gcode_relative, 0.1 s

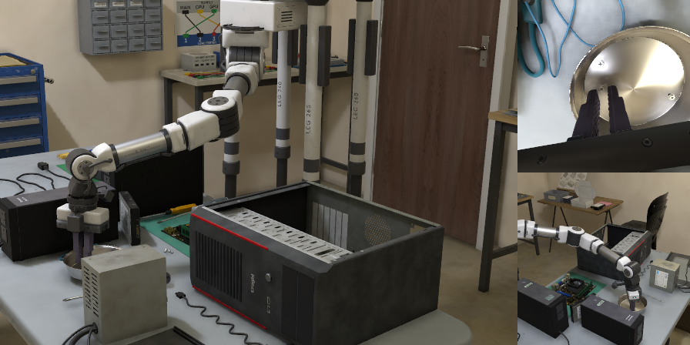R 890 51 34, 5 0 -100, -38 92 -2, 12. Base. Camera 1935 1401 731, -75 -60 -28, -63 78 1

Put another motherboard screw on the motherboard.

G91 G1 X0.0 Y0.0 Z0.0 A0.0 B0.0 C0.0 S9.3
